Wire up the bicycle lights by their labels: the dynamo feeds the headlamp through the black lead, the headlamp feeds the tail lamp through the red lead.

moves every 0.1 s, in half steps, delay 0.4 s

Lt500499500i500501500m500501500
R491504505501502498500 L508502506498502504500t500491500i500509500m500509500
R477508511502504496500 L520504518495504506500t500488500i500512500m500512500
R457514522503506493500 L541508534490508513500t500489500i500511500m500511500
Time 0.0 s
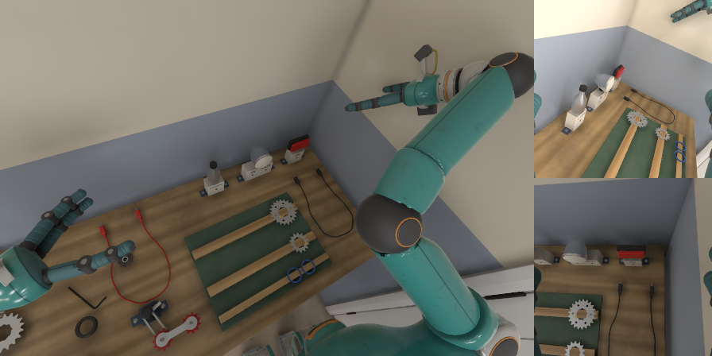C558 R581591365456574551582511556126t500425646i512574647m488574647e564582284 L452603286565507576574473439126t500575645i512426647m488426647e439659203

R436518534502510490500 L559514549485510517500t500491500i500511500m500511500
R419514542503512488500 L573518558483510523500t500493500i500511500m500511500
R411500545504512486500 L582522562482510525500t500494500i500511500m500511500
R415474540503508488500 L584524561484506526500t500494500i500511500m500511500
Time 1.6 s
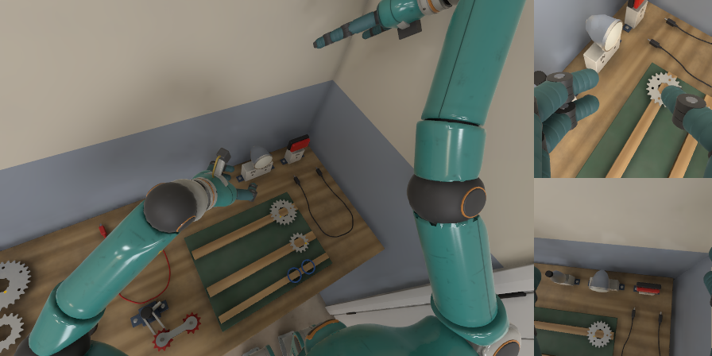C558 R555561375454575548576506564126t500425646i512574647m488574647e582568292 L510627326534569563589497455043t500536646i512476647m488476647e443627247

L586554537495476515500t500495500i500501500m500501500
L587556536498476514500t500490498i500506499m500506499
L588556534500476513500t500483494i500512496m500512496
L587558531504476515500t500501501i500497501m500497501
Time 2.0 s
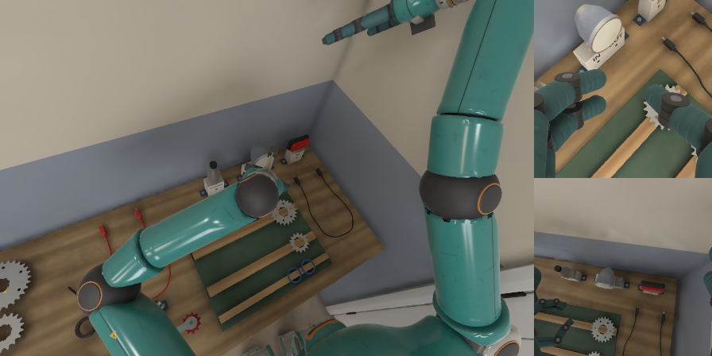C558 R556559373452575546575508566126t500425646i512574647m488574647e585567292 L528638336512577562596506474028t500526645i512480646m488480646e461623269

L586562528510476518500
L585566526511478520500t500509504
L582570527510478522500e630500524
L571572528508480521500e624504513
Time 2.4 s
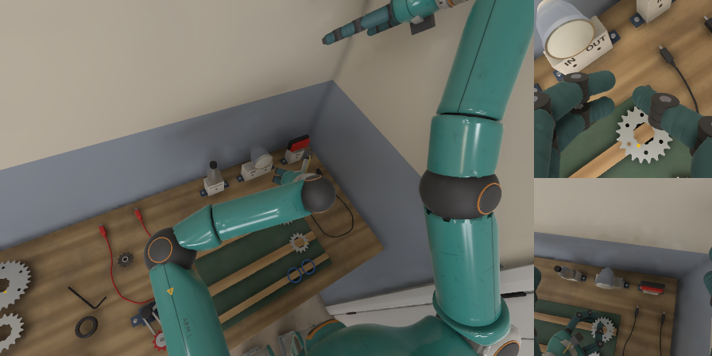C558 R556559374452575546575508566126t500425646i512574647m488574647e585567292 L546650344491578562598517492006t500512641i512489644m488489644e484624283

L558572527507482519500e614508502
L539570525505486513500e592512496
L520558523503492508500
L508546517
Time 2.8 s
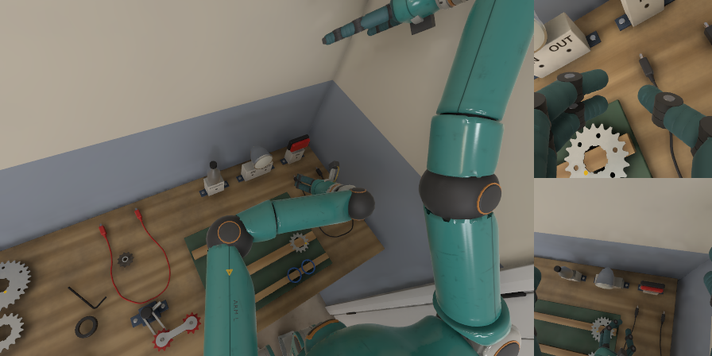C558 R556559374452575546575508566126t500425646i512574647m488574647e584567292 L565667351466569564593535512023t500521645i512480647m488480647e512625289

L501532512499500502500
L497518505
hold
hold
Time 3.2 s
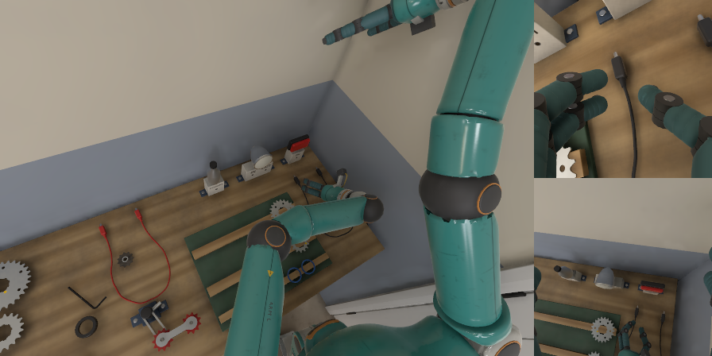C558 R556559374452575546575508566126t500425646i512574647m488574647e584567292 L568678356458566563590540518023t500521645i512480647m488480647e526629288

hold
L496500505
L491502511500498500500
L481504522
L476508529500498500500
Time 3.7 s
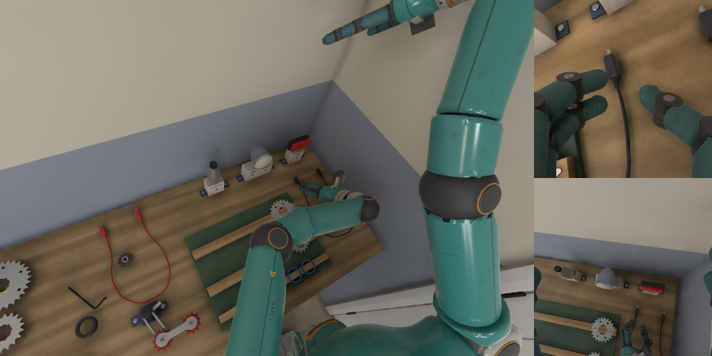C558 R556559374452575546575508566126t500425646i512574647m488574647e584567292 L568680356458565563590540518023t500521645i512480647m488480647e527630288

L474512528501496498500
L479516521
L489516515500498500500
L495514506t500496500i500505500m500505500
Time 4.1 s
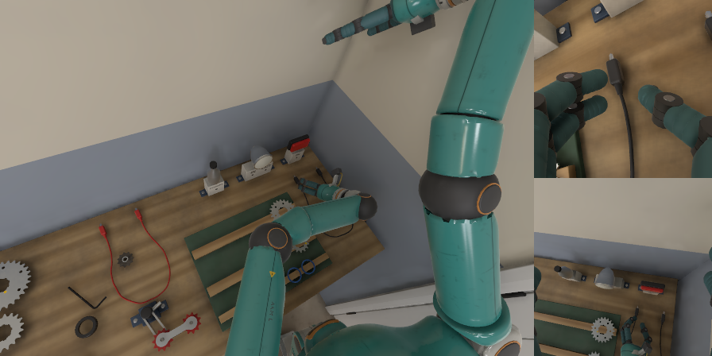C558 R556559374452575546575508566126t500425646i512574647m488574647e584567292 L565680360457565562590540519023t500521645i512480647m488480647e526630288

L501510503t500495500
L500510500i500505500m500505500
L498510499t500493498i500507498m500507498
L498510499t500485494i500513495m500513495
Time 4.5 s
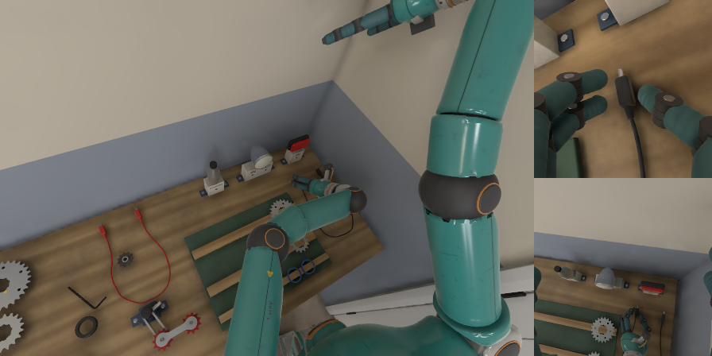C558 R556559374452575546575508566126t500425646i512574647m488574647e584567292 L561684364456566561589540521023t500520645i512480647m488480647e526632287

Lt500502501i500501500m500501500
Lm500499501
Li500499503m500499501
Li500503501
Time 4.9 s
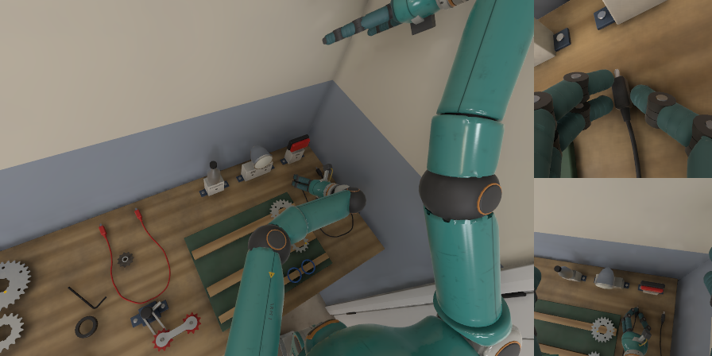C558 R556559374452575546575508566126t500425646i512574647m488574647e584567292 L561685364456565562589540521008t500512644i512487646m488487646e526633287

Lt500504502
Li500506500
Lt500498500i500504498m500506498
Lt500486493i500513493m500516493
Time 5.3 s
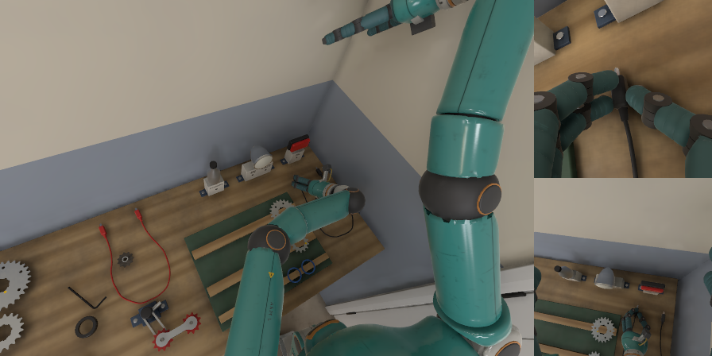C558 R556559373452575546575508566126t500425646i512574647m488574647e584567292 L561685364456565562589540521007t500511644i512489647m488485647e526633287

Lt500475485i500521487m500525488
L501504498t500472482i500521488m500527486
Lt500476486i500515492m500526488
L501496498t500477486m500527487
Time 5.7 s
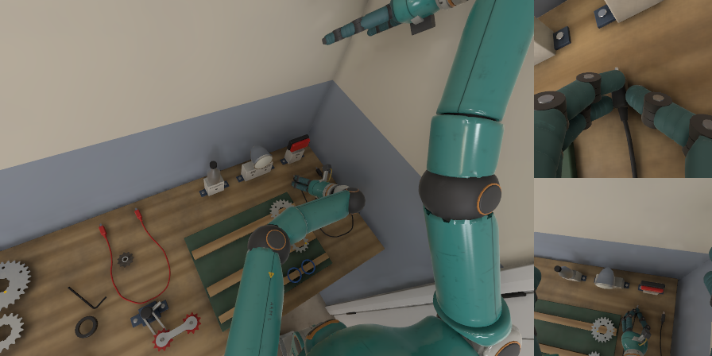C558 R556559373452575546575508566126t500425646i512574647m488574647e584567292 L561685364456565562589540521003t500510644i512495646m488486647e526633287

L501488498t500476485i500514491m500529485
L500474500t500478487i500513492m500528486
L500464500t500483491i500509495m500524489
L499464502t500489495i500505498m500520492
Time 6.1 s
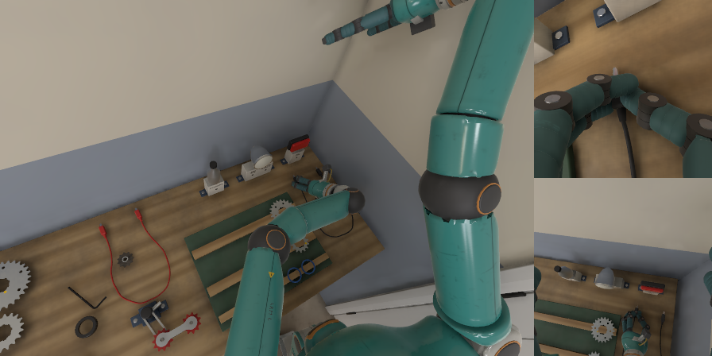C558 R556559374452575546575508566126t500425646i512574647m488574647e584567292 L561685364456565562589540521000t500506642i512503642m488486647e526633287

L499472502t500492497i500502499m500516493
L500484500i500502499
hold
hold
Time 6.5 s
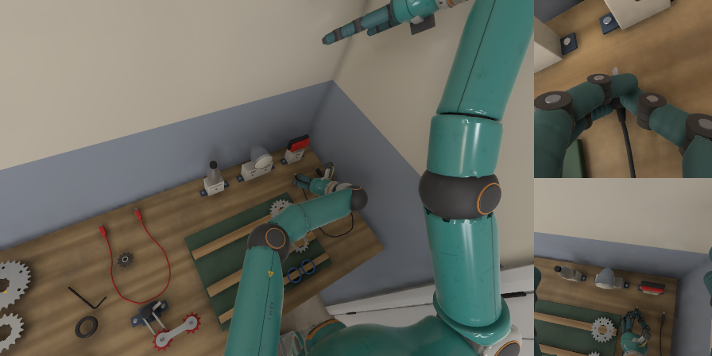C558 R556559374452575546575508566126t500425646i512574647m488574647e584567292 L561679364456566562589540521000t500507642i512503642m488486647e525629288

Lt500489495i500504498m500516494
L501498498
L494486493499502502500
L487468485498506504500
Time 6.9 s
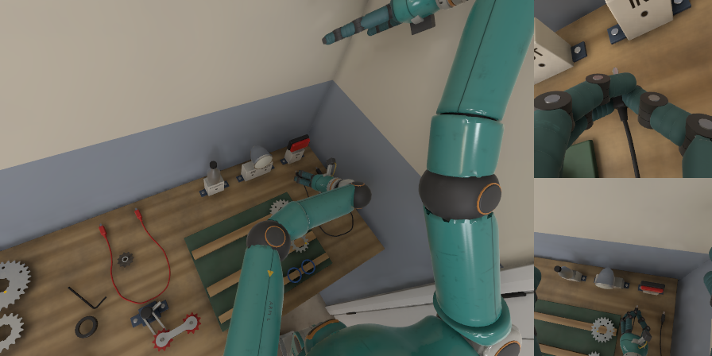C558 R556559374452575546575508566126t500425646i512574647m488574647e584567292 L561677364456566562589540521000t500508643i512501643m488487647e525628288

L476446476498510504500
L466430464496514505500
L456420458495516506500t500487494i500505498m500518493
L452418456495516506500t500484492i500508496m500520491
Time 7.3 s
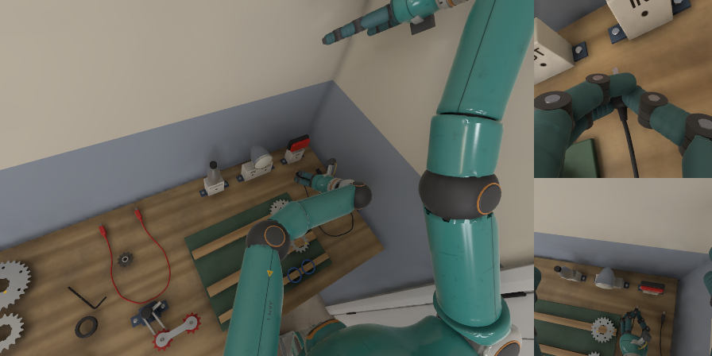C558 R556559374452575546575508566126t500425646i512574647m488574647e584567292 L561674363457565562589541520000t500508643i512501643m488487647e522626288

L447420453497516505500t500481490i500510495m500523489
L440422453497516505500t500479487i500512493m500526487e415456479
L436428453495516506500t500476485i500514491m500528485
L432432451495514506500t500474482i500516489m500531483
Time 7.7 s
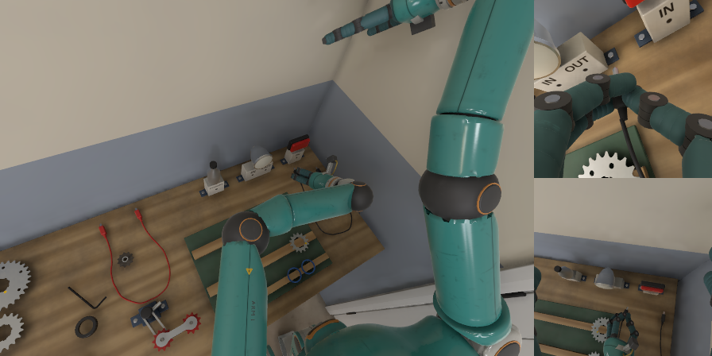C558 R556559374452575546575508566126t500425646i512574647m488574647e584567292 L552657353462566565589545507000t500508643i512502643m488487647e506614287

L430436450497514505500t500474483i500515490
L426440451497514505500i500515491
L423446452497512505500
L420450450497512505500
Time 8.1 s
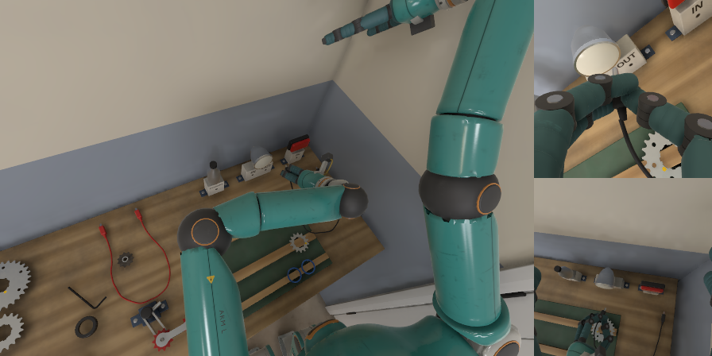C558 R556559374452575546575508566126t500425646i512574647m488574647e585567292 L539641342467566568587548495000t500507643i512504642m488486647e487605281

L417454451498512504500
L414458452498512504500t500479488i500511494m500528486
L412464451497510505500t500485492i500507496m500524489
L412470451497510505500t500490496i500503499m500519492
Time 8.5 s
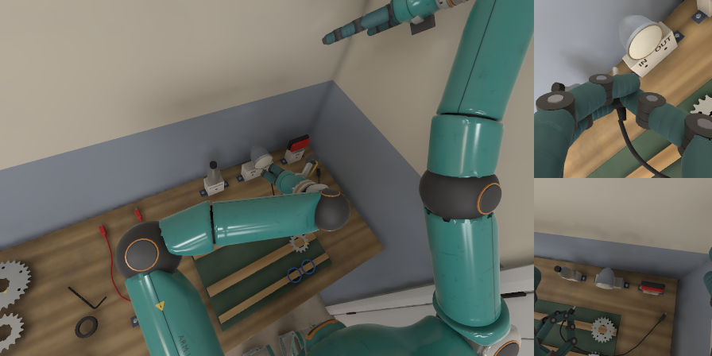C558 R556559374452575546575508566126t500425646i512574647m488574647e585567292 L525630333471565570585551487000t500506642i512504642m488486647e468599269

L407480453497508505500t500491496i500502499m500518492
L406494455499504506500
L409518463499500506500
L419542474499494506500e466514416
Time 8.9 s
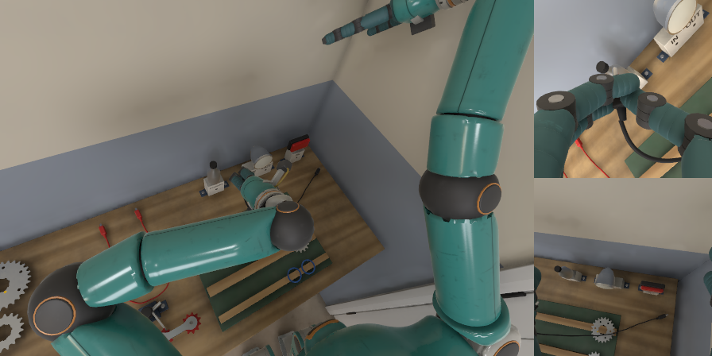C558 R556559374452575546575508566126t500425646i512574647m488574647e585567292 L506621321476565572582554479000t500507643i512504642m488487647e451597249

L448570494500484504500e485520471
L481590513502476501500
L510598531503474497500
L527592541504472495500
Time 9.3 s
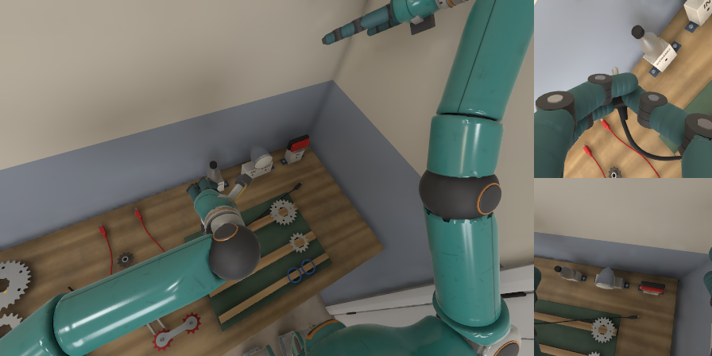C558 R556559373452575546575508566126t500425646i512574647m488574647e585567292 L484624311473564572578558477000t500508644i512503643m488487647e440600228

L539590544504472495500
L544588544504472495500
L545586545504474495500
L543584546504476495500e562540581
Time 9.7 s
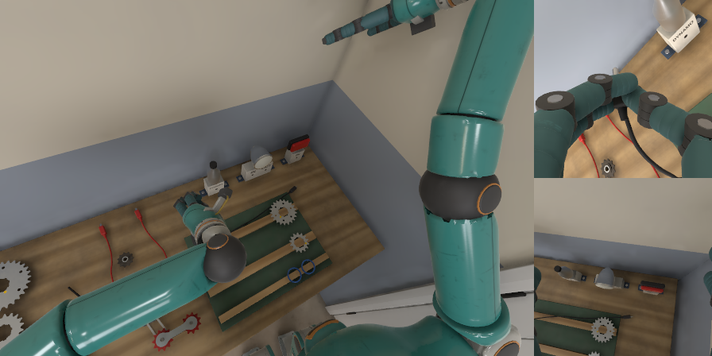C558 R556559374452575546575508566126t500425646i512574647m488574647e585567292 L484644317461563567582557494000t500508644i512503643m488487647e442609241

L536580545504478495500e561510568
L528572544503482497500t500487494i500505497m500519492e558504555
L518562537503486499500t500484492i500508496m500522490e543520540
L510548531503490497500t500481489i500510494m500524488
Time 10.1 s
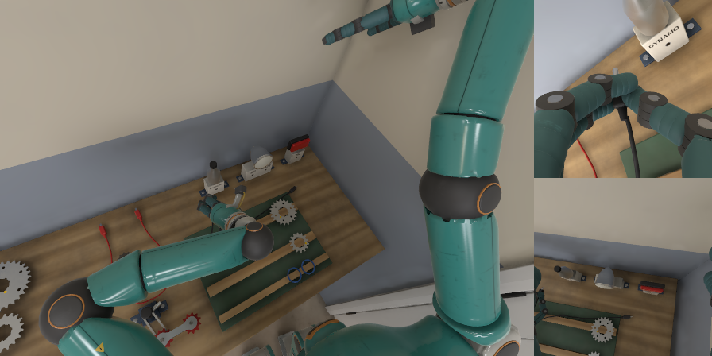C558 R556559374452575546575507566126t500425646i512574647m488574647e585567292 L492661326452563561583555510000t500508644i512503643m488487647e454621262

L501536522t500482490i500509495
L497518516t500487494i500504498m500519492
L499508506500500500500t500490495i500503498m500518492
hold
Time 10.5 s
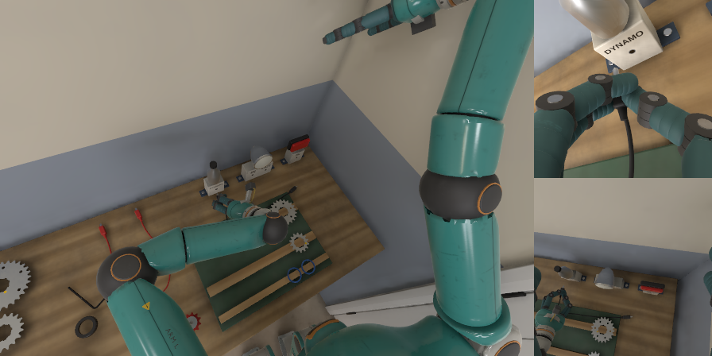C558 R556559374452575546575508566126t500425646i512574647m488574647e584567292 L497676335445562556582553522000t500508644i512503643m488487647e464625271

Lt500489495i500503498
hold
hold
hold
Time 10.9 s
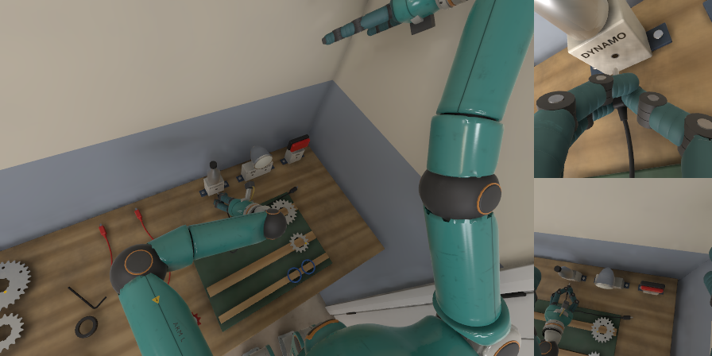C558 R556559374452575546575508566126t500425646i512574647m488574647e585567292 L497679337444562555582552524000t500508644i512503643m488487647e465626272

hold
hold
L498500504
L496502509
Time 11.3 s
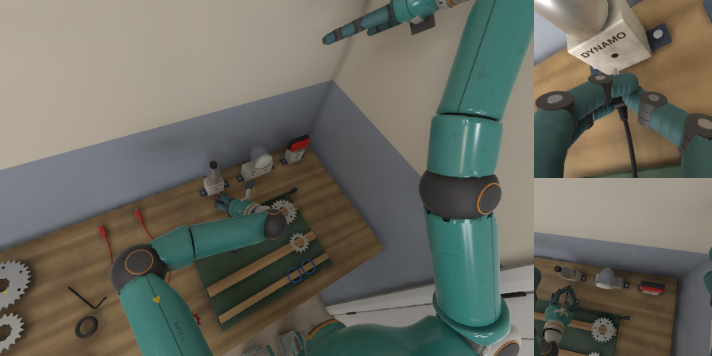C558 R556559374452575546575508566126t500425646i512574647m488574647e585567292 L497679337444562555582552524000t500508644i512503643m488487647e465626272

L495502511
L494502513500498500500
L494500513
L495500511
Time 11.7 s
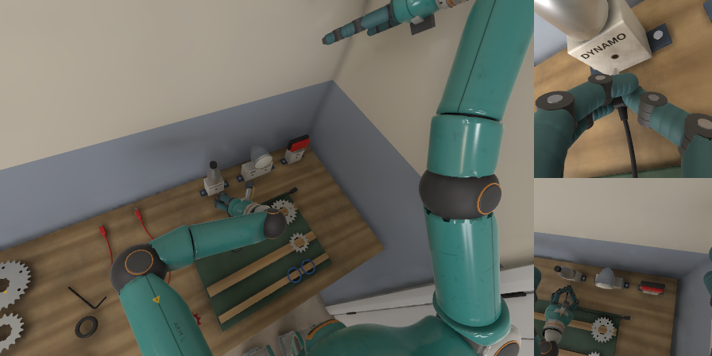C558 R556559374452575546575508566126t500425646i512574647m488574647e585567292 L496679338444562555582552524000t500508644i512503643m488487647e465626272

L495500511
L492500512
L492500514t500485493i500506497m500520491
L488500517t500482490i500509495m500523489
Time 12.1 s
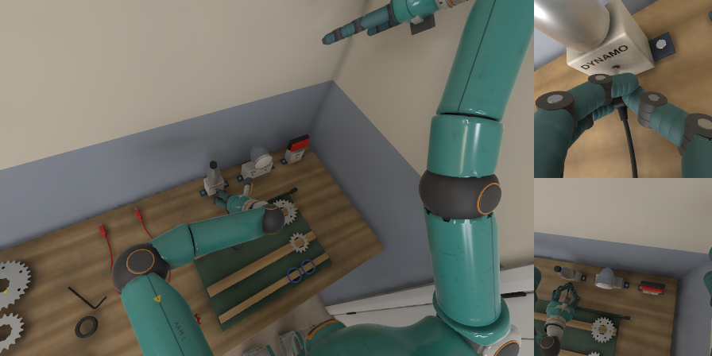C558 R556559374452575546575508566126t500425646i512574647m488574647e585567292 L495680341444562555582552524000t500508644i512503643m488487647e466626272

L487500518t500479488i500511494m500525488
L485500519t500476486i500513492m500527486
L485502519t500473483i500514491m500528486
L484504521t500472481i500515490m500529485
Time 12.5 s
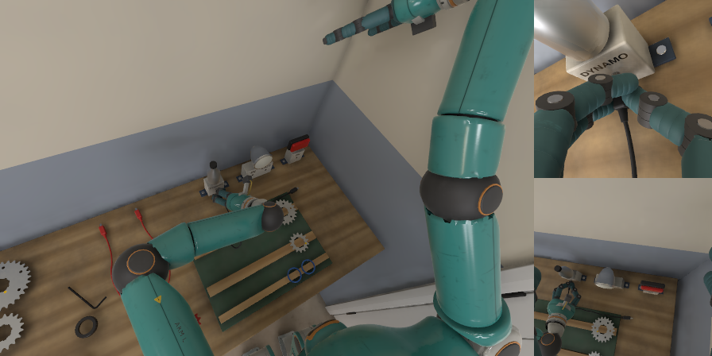C558 R556559373452574546575508566126t500425646i512574647m488574647e585567292 L494679342444563554582552524000t500508644i512504643m488487647e466626272

L485504519
Lt500473482
L485504517
hold
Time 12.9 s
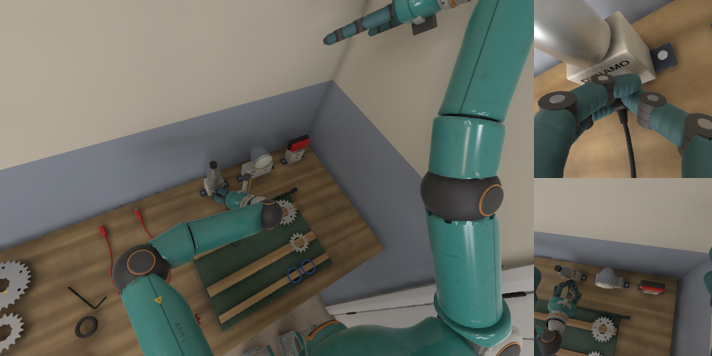C558 R556559373452574546575508566126t500425646i512574647m488574647e585567292 L494680343444563554582552524000t500507643i512505642m488487647e466626272

L485504517
L485504517
hold
hold
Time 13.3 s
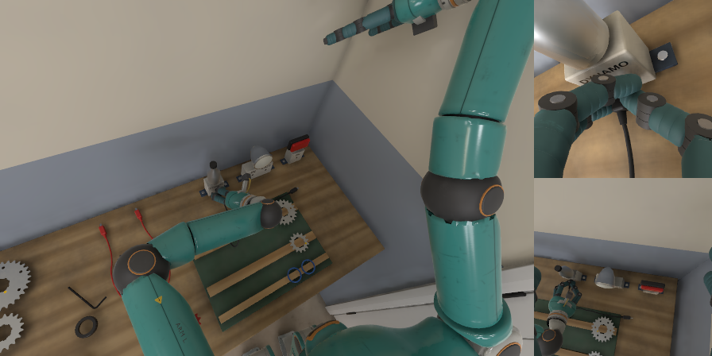C558 R556559373452574546575507566126t500425646i512574647m488574647e585567292 L494680343444563554582552524000t500506642i512505641m488487647e466627273

L491502509
L497500501
L499500497
L502500496
hold
Lt500478487i500510494m500527487
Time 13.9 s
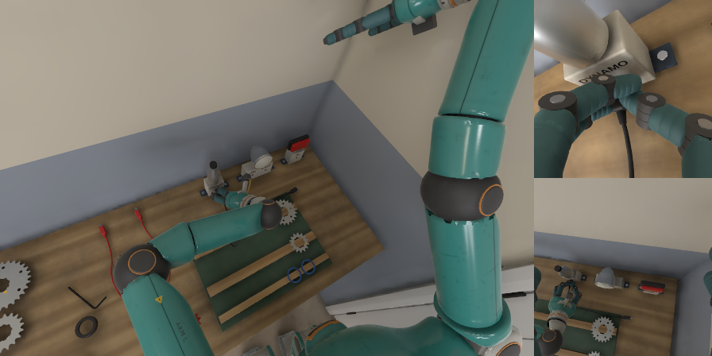C558 R556559373452575546575508566126t500425646i512574647m488574647e585567292 L494680343444562554582552524000t500506642i512505641m488486647e466627273

Lt500479488i500509494m500526488
Lt500476486i500512493m500528486
Lt500480489i500510494m500523490
Lt500493496i500504498m500508497
Lt500501500i500499500m500499500
Lt500502500i500498500m500498500
Lt500503500i500497500m500497500
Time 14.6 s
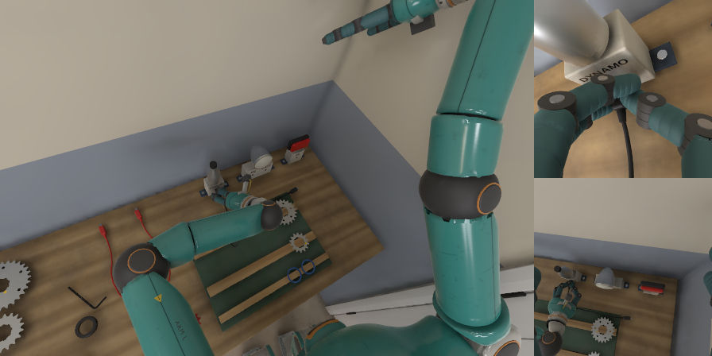C558 R556559374452575546575508566126t500425646i512574647m488574647e585567292 L494680343444562555582552524000t500508643i512503642m488484648e466627273

Lt500504500i500496500m500497500
Lt500509501i500482503m500493499
Lt500509502i500480504m500496499
Lt500508502i500483504m500499499
Li500488502
Lt500503501i500494502
Li500495501
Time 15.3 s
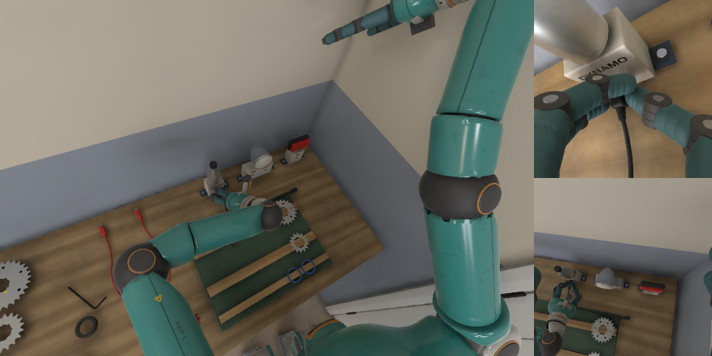C558 R556559374452575546575508566126t500425646i512574647m488574647e585567292 L494680343444562555582552524009t500514644i512496643m488480648e466627273

L500498500i500495501
L503492497i500495502
L509482491i500495502
L516468485i500498501
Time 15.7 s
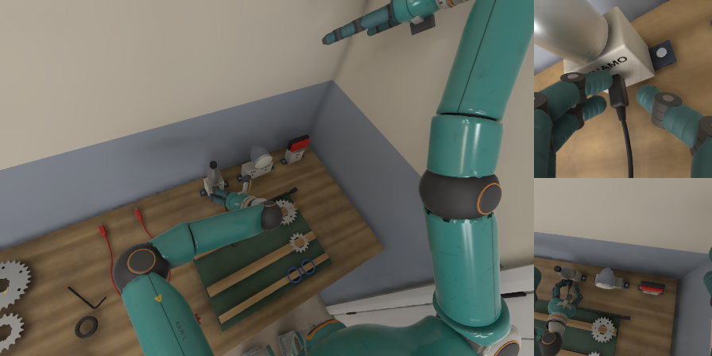C558 R556559374452575546575508566126t500425646i512574647m488574647e585567292 L494680343444562555582552524022t500520645i512483646m488479647e466627273

L521454479500502500500i500501500
L528444478500508500500i500502499
L531446481501516498500
L528474493502524496500
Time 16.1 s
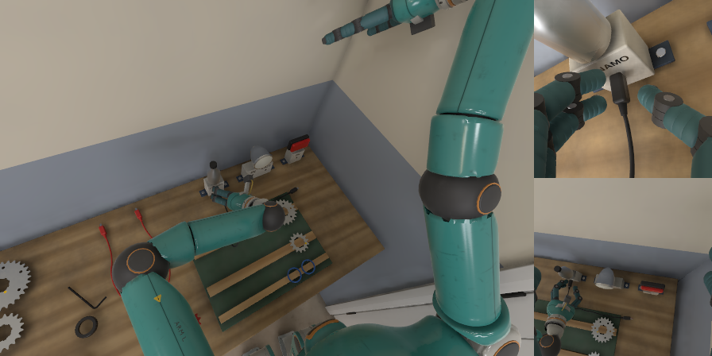C558 R556559374452575546575508566126t500425646i512574647m488574647e585567292 L496676341444562555582552524025t500521646i512478647m488480647e466625273

L524506505501532494500
L522524510501536494500
L523528513501536494500
L529526513498536495500
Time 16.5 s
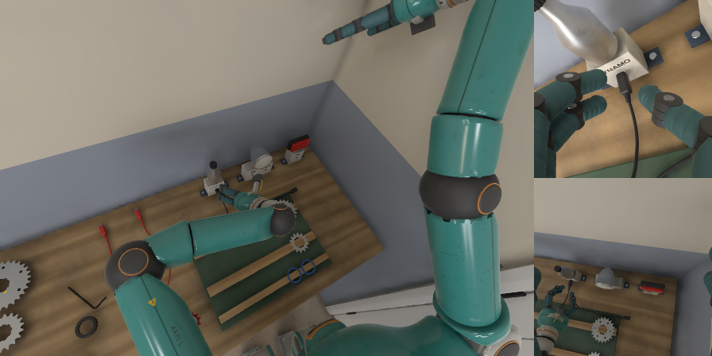C558 R556559374452575546575508566126t500425646i512574647m488574647e585567292 L503667338454563563585550513024t500521646i512480647m488480647e464619271

L535522514498536495500
L548516515497536492500
L557512515493536490500
L565504517491534491500e511492509
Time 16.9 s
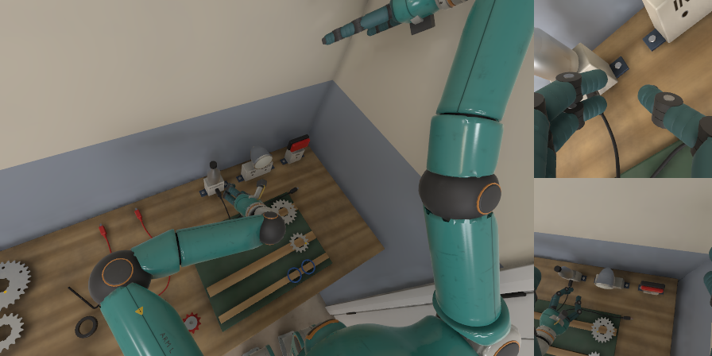C558 R556559374452575546575508566126t500425646i512574647m488574647e585567292 L508672341472564571588547492024t500521646i512480647m488480647e459622267

L569498516491534496500
L567490513490534498500
L562486509490536498500
L557482506492536498500
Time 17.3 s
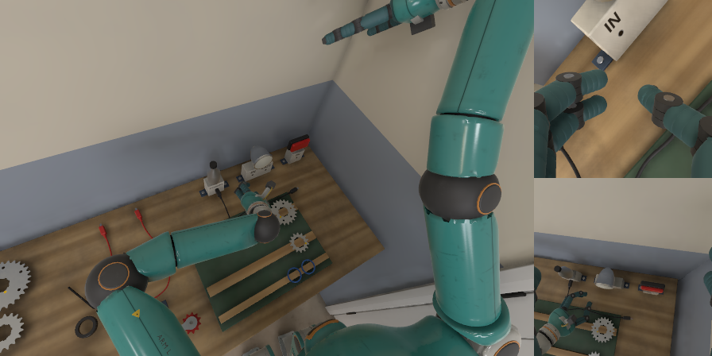C558 R556559374452575546575508566126t500425646i512574647m488574647e585567292 L521675344495568573585541467024t500521646i512480647m488480647e459622267

L551480504492534498500
L548480505491536500500
L548482505492536503500
L547492508495534502500
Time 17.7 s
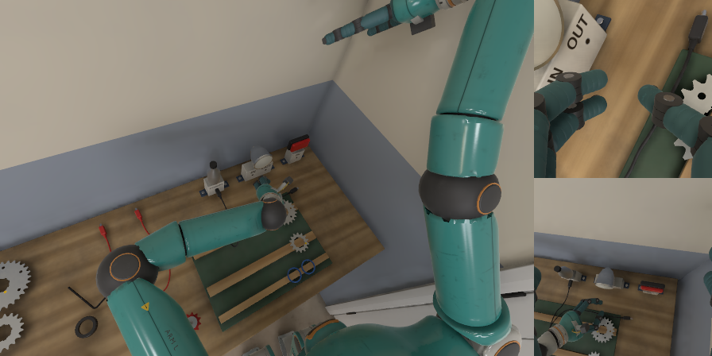C558 R556559374452575546575508566126t500425646i512574647m488574647e584567292 L535672347515573567573537443024t500521646i512480647m488480647e464619270

L546502510495530502500
L535520514495522502500
L528532515497514501500
L518532513499508502500
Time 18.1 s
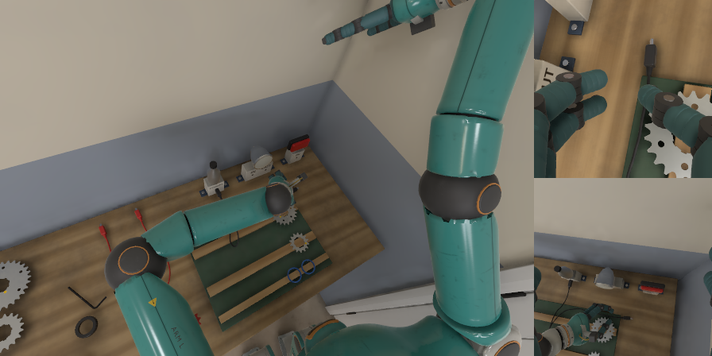C558 R556559374452575546575508566126t500425646i512574647m488574647e584567292 L547669348531577555553534422024t500521646i512480647m488480647e468616273

L509522509e512506508
L503512503500500500500
hold
hold
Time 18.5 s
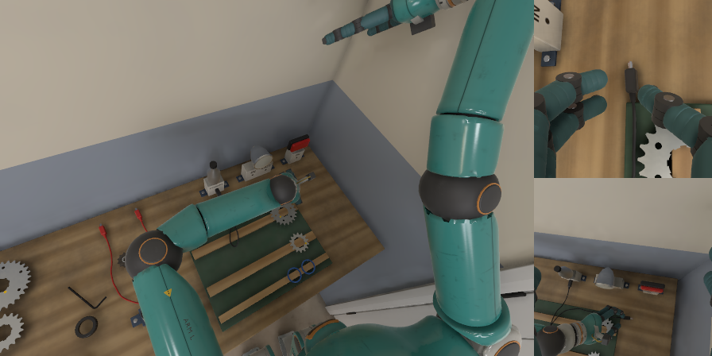C558 R556559374452575546575508566126t500425646i512574647m488574647e584567292 L553674351535579550545533417024t500521646i512480647m488480647e473619277

hold
L503504503499500502500
L507508510497500503500
L513516515494498504500
L515526516490496507500
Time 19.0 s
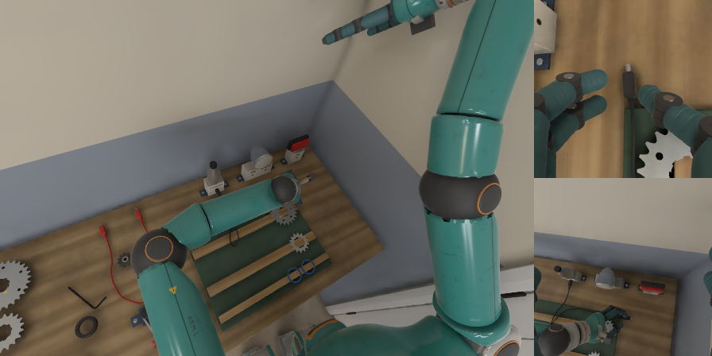C558 R556559374452575546575508566126t500425646i512574647m488574647e585567292 L553676351535579550545533417024t500521646i512480647m488480647e474619278

L514530513490496508500
L510528511490496507500
L506520507494498504500
L503514503497500503500t500496500i500504500m500505500
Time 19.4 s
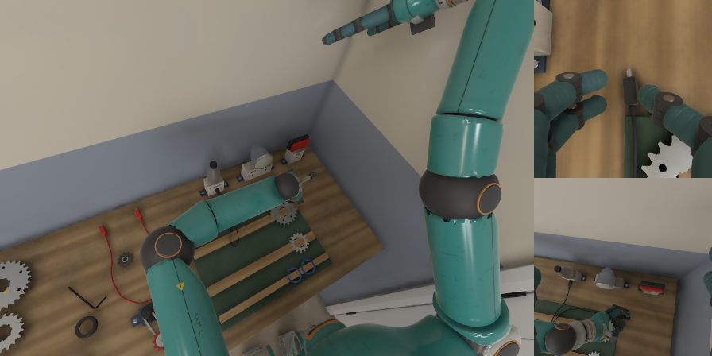C558 R556559374452575546575508566126t500425646i512574647m488574647e585567292 L555679354532582547545530416024t500521646i512480647m488480647e479621281

L500510500t500495500i500505500m500506500
L500508500t500495500
L498508499t500497499i500502499m500503499
L497508501t500490496i500508497m500509497
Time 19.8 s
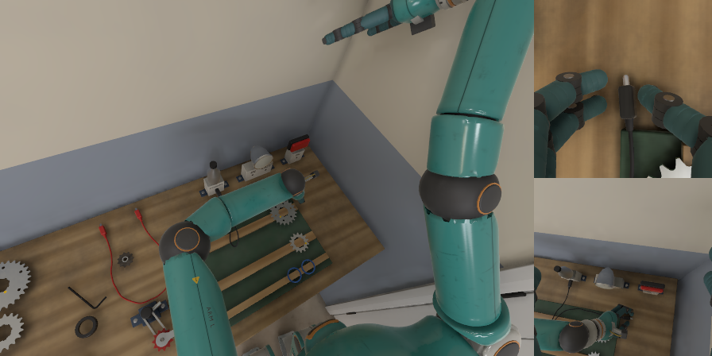C558 R556559374452575546575508566126t500425646i512574647m488574647e585567292 L557684356529586543546527415022t500520646i512481646m488480647e485622283

Lt500500501i500502501m500501500
L499504502t500502501i500499501
Lt500497499i500501499m500505498
Lt500486493i500511494m500515493
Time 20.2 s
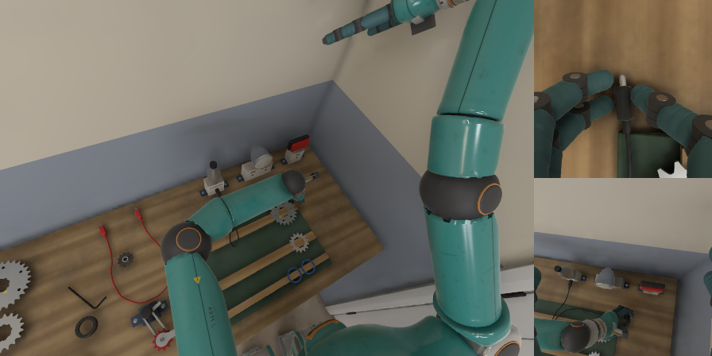C558 R556559373452575546575508566126t500425646i512574647m488574647e585567292 L557685355529586543545527415010t500513644i512486646m488486646e485623283

Lt500475485i500521489m500524488
Lt500474483i500520490m500525487
L500500500500498500500t500477486i500511496m500525488
L501498503500492500500t500475484i500510496m500528485
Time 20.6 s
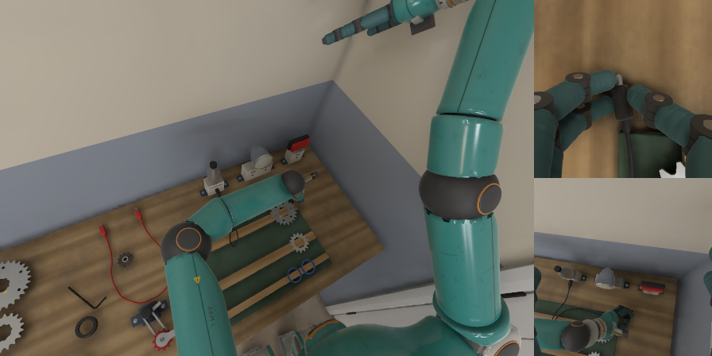C558 R556559374452575546575508566126t500425646i512574647m488574647e585567292 L557685356529586543546527415005t500510643i512490644m488487646e485623283

L501496507500484500500
L504494511500476500500i500509496m500529485
L507490514500468500500
L506492516500466500500t500477486i500511494
